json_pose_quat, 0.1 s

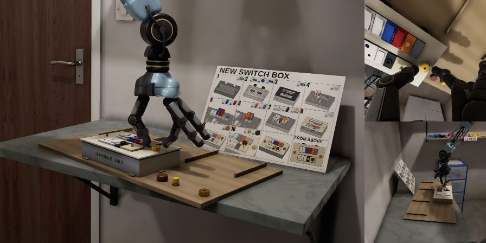R 590 -390 98, 1 -2 -100, 27 -96 2, 31, tips 0 -28 176, 30 124 157, 0 26 178, -30 119 162. Camera -355 -970 374, 86 46 -20, 48 -88 4
{"arm": {"position": [0.590, -0.390, 0.098], "rotation": [0.008, 0.991, 0.135, 0.002], "gripper": 0.031, "thumb": [0.000, -0.028, 0.176], "index": [0.030, 0.124, 0.157], "middle": [0.000, 0.026, 0.178], "ring": [-0.030, 0.119, 0.162]}}

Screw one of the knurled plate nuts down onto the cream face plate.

{"arm": {"position": [0.590, -0.390, 0.096], "rotation": [0.005, 0.934, 0.357, 0.007], "gripper": 0.032, "thumb": [0.000, -0.029, 0.176], "ring": [-0.030, 0.123, 0.158]}}
